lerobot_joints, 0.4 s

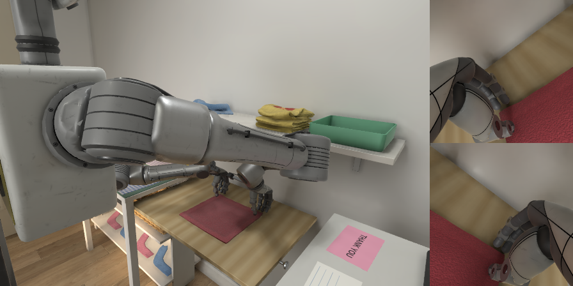R joints 68 34 -84 73 -137 51 -108, 707 -84 751, 0 1 -100, 100 3 0, 26, tips 15 29 134, 25 72 136, 7 72 135, -11 72 132. L joints 31 16 -38 86 5 -73 47, 701 121 754, 1 0 -100, -100 -2 -1, 26, tips 15 -30 134, 25 -72 135, 6 -72 135, -12 -73 132. Torso joints 721. Base. Camera -69 -563 1299, 70 66 -29, 69 -72 2
{"right_j1.pos": 68.3, "right_j2.pos": 34.2, "right_j3.pos": -84.2, "right_j4.pos": 73.4, "right_j5.pos": -137.5, "right_j6.pos": 50.9, "right_j7.pos": -108.1, "right_grip.pos": 25, "right_thumb_x.pos": 15.1, "right_thumb_y.pos": 29.4, "right_thumb_z.pos": 134.1, "right_index_x.pos": 24.9, "right_index_y.pos": 71.9, "right_index_z.pos": 135.7, "right_middle_x.pos": 6.6, "right_middle_y.pos": 71.5, "right_middle_z.pos": 135.3, "right_ring_x.pos": -11.5, "right_ring_y.pos": 72.2, "right_ring_z.pos": 131.5, "left_j1.pos": 31.3, "left_j2.pos": 16.3, "left_j3.pos": -37.6, "left_j4.pos": 85.7, "left_j5.pos": 5.2, "left_j6.pos": -72.7, "left_j7.pos": 47.4, "left_grip.pos": 25, "left_thumb_x.pos": 15.1, "left_thumb_y.pos": -29.6, "left_thumb_z.pos": 134.4, "left_index_x.pos": 24.8, "left_index_y.pos": -71.7, "left_index_z.pos": 135.1, "left_middle_x.pos": 6.2, "left_middle_y.pos": -71.9, "left_middle_z.pos": 135.3, "left_ring_x.pos": -11.5, "left_ring_y.pos": -72.6, "left_ring_z.pos": 131.6, "t1.pos": 721.0, "forward.pos": 0.0, "left.pos": 0.0, "turn_left.pos": 0.0}

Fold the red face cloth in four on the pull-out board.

{"right_j1.pos": 67.7, "right_j2.pos": 33.5, "right_j3.pos": -84.4, "right_j4.pos": 72.3, "right_j5.pos": -138.1, "right_j6.pos": 50.2, "right_j7.pos": -108.0, "right_grip.pos": 25, "right_thumb_x.pos": 14.9, "right_thumb_y.pos": 29.5, "right_thumb_z.pos": 134.1, "right_index_x.pos": 24.9, "right_index_y.pos": 71.8, "right_index_z.pos": 135.7, "right_middle_x.pos": 6.7, "right_middle_y.pos": 71.5, "right_middle_z.pos": 135.3, "right_ring_x.pos": -11.5, "right_ring_y.pos": 72.1, "right_ring_z.pos": 131.6, "left_j1.pos": 30.9, "left_j2.pos": 15.8, "left_j3.pos": -37.8, "left_j4.pos": 84.1, "left_j5.pos": 4.4, "left_j6.pos": -71.4, "left_j7.pos": 48.1, "left_grip.pos": 25, "left_thumb_x.pos": 14.9, "left_thumb_y.pos": -29.6, "left_thumb_z.pos": 134.4, "left_index_x.pos": 24.8, "left_index_y.pos": -71.6, "left_index_z.pos": 135.2, "left_middle_x.pos": 6.2, "left_middle_y.pos": -71.8, "left_middle_z.pos": 135.3, "left_ring_x.pos": -11.5, "left_ring_y.pos": -73.2, "left_ring_z.pos": 131.7, "t1.pos": 721.0, "forward.pos": 0.0, "left.pos": 0.1, "turn_left.pos": 0.0}
